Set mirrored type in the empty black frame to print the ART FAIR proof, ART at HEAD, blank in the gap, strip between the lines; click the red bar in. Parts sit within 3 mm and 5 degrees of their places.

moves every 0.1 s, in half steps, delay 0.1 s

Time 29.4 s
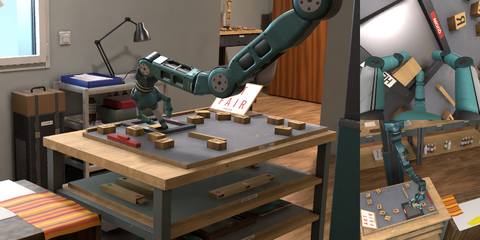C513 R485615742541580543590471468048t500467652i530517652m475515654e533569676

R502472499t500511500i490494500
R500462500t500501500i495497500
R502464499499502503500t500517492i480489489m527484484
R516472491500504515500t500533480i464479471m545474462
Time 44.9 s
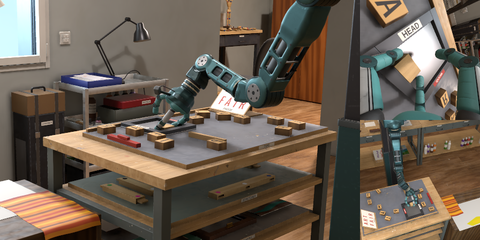C513 R486614741450572547533465588075t500453651i536521652m458524653e560576677

Rt500500502m511493500
hold
hold
Rt500497501
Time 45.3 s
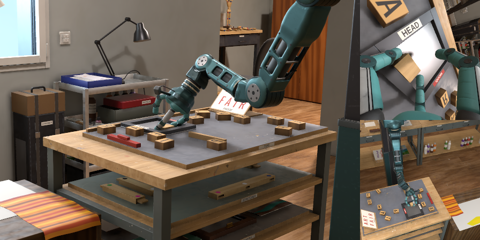C513 R486614740450572547533465588069t500453652i536521652m465520653e560576677

Rt500498501
Rt500498501
hold
Rt500499501
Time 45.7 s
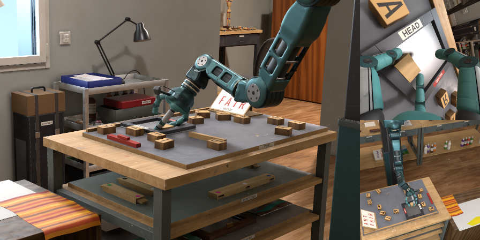C513 R486614740449572547533466588068t500453653i536521652m467519652e560576677

hold
Rt500499501
R500498500t500499501
R500486500t500499501
R500470500
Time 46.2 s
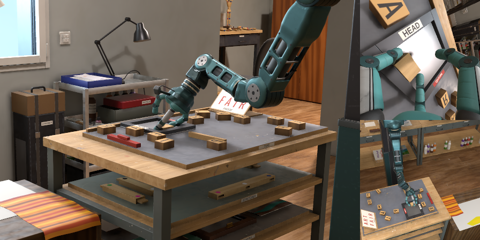C513 R486613740449572547533466588068t500453654i536521652m467519652e560576677

R498462501
R500466500
R500480500
hold
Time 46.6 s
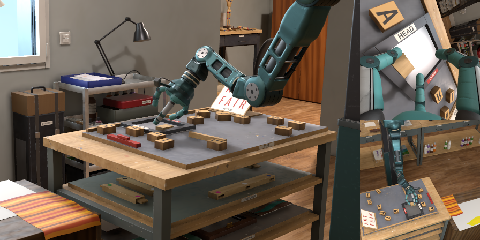C513 R486606740449572547533466588068t500453655i536521652m467519652e559575678

hold
hold
R534492469500498500500t500509498i496497500m505497500
R569486440500496500500t500515498i491495500m510494500
R590490422501496502500t500516498i490494500m510494500
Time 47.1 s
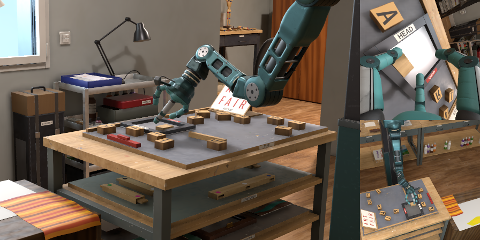C513 R488606738449572547532466588065t500455654i536521652m468518652e561577676

R589498420501496502500t500514499i490494500m510494500
R589508420500496500500t500513500i490494500m504497500
R584516424t500505500i492495500m504498500
R567522441500498500500t500505500i496498500
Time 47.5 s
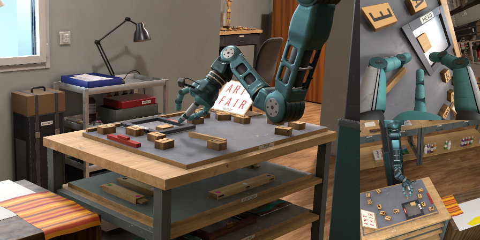C513 R508605720447572545530466589032t500476653i522513652m480512653e577586657

R547522459500498500500t500503499i497498499m504498499
R523512478t500512495i488493494m513492493
Rt500503499i496498499m504498498
Rt500507497i490494495m510494495
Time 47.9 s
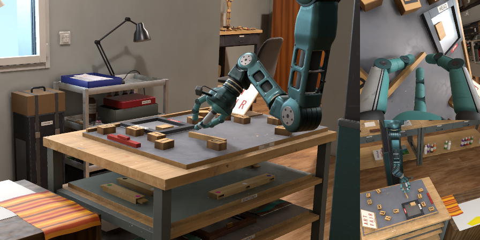C513 R517608713447572545529466589020t500482651i516509651m485509651e582587650

Rt500494503i505503503m493504504
hold
R500500500
Ri504502502m496502501
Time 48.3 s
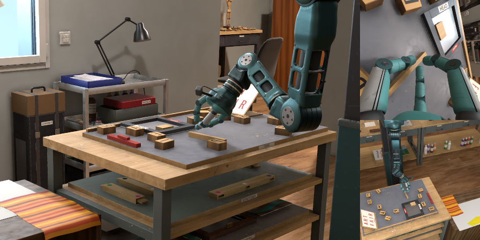C513 R516609713447572545529466589021t500480652i516509651m484509652e582587650

Rt500499500
hold
hold
hold
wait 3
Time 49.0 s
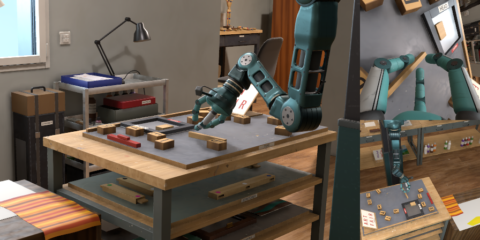C513 R516609713447572545529466589026t500479652i518511653m482511652e582587650

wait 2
R503514512
R506526522499500498500
R506530522
R505526515
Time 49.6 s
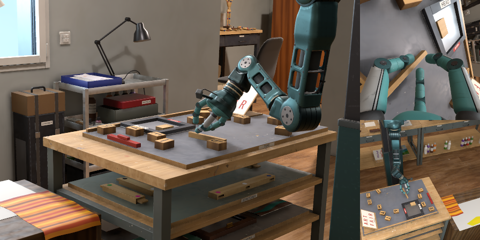C513 R517612716447572545529466589026t500479652i518511653m482511652e581587651

R502524508
R501520502
R499514498
hold
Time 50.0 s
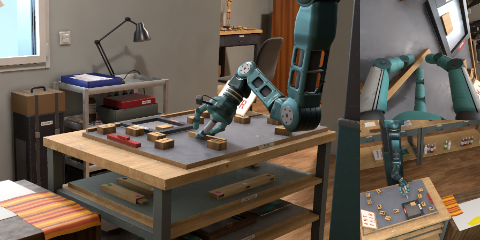C513 R517617717447572544528466590026t500479652i518511653m482511652e582587651

hold
hold
Rt500507500m506496500
hold
Rt500506500
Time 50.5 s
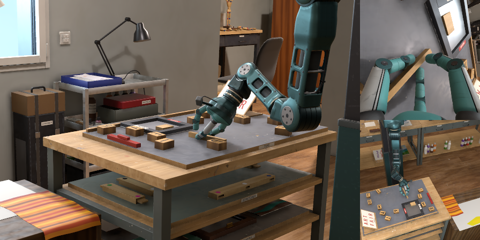C513 R517617717447572545528466590022t500482652i518511653m484509653e582587651

hold
Rt500502500m503499500
Rt500503500m504498500
Rt500504499m505497499
Rt500505499m505497498
Rt500505497m505497496
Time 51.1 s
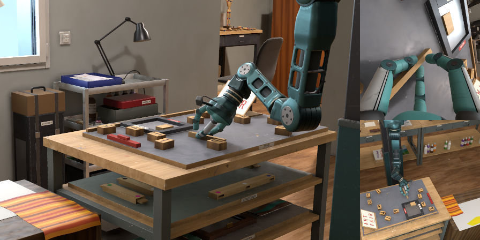C513 R517617717447572545529466589017t500486653i518511653m487507654e582587651

Rm506497495
hold
hold
R500484500
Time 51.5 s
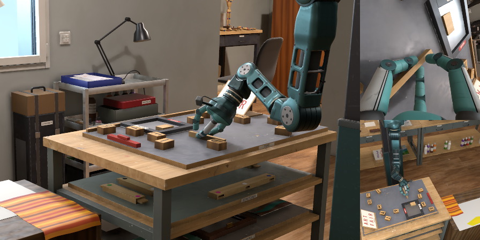C513 R517617717447572545528466590016t500486652i518511653m487507652e582587651

R497468503
R479456527
R459456554500502500500
R443466572
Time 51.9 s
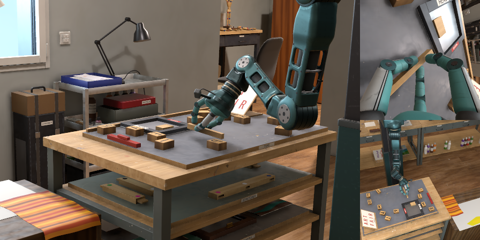C513 R515610721447572545529465589016t500486652i518511653m487507652e580586654

R439478578500502500500
R439488578500502500500
R439492578
R440498580501502502500
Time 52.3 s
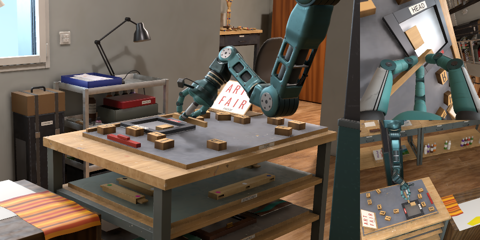C513 R502606737448573545530466589016t500486652i518511653m487507652e570581670

R440504580501504502500
R439510578
R442516575
R456518558502502499500
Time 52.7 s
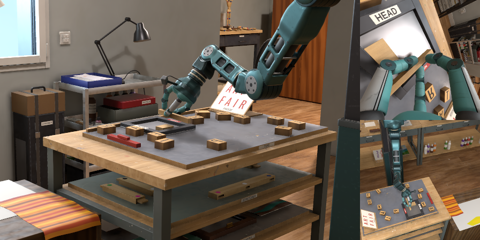C513 R489607753449572546532466588016t500486652i518511653m487507652e560572685

R473516537
R488510517
hold
hold
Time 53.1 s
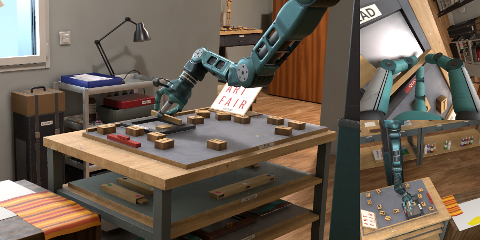C513 R484610760449572547532465588016t500486652i518511653m487507652e554564692

hold
R500508500497496499500
R497514499496492500500
R498514501494494496500
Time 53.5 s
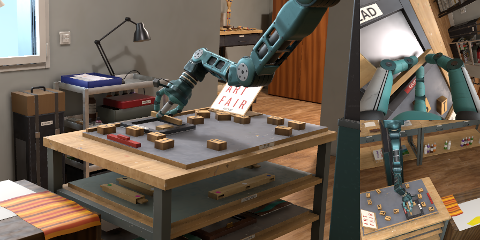C513 R484612760448573545530466589016t500486652i518511653m487507652e554563694

R498510501492498493500
R499506503494500492500
R498506501495500494500
R498504501
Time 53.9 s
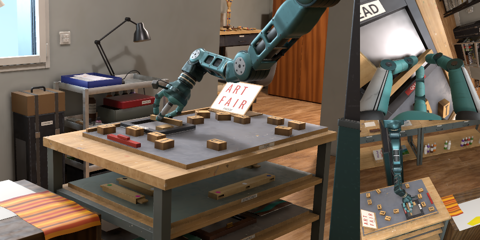C513 R484614760451577541527469591016t500486652i518511653m487507652e552559697

R496502502
R497500503
R495498504
R499502503502500504500
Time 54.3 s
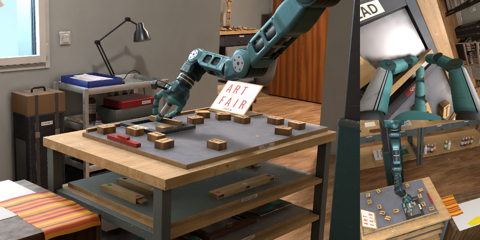C513 R483614761452577541527469591016t500486652i518511653m488507652e551558697

R500504500505500506500
R502506499508500507500
R500504500507500506500
R502506499
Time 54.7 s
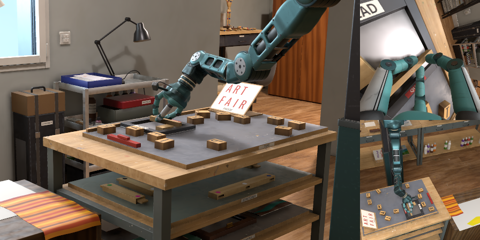C513 R483615760449574543528467590016t500486652i518511653m488507652e552560696

R500506500
R500510500
R500512500
R502512499500500500500t500500501m500500501
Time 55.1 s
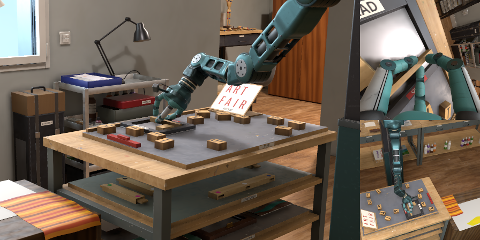C513 R483615760448573544529466590016t500486652i518511653m488507651e553561695

Rm499500503
Rt500502500
Rt500504498m498501503
R499510498t500506496
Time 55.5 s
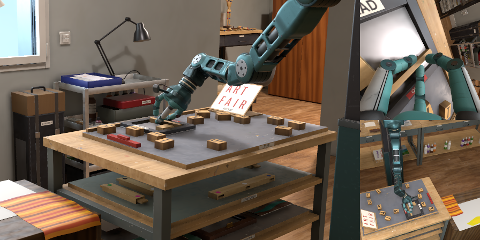C513 R484616760448573545529466589017t500484654i518511653m489507653e553562695

R499506498t500507495m497502501
R499504498
R500504500
hold
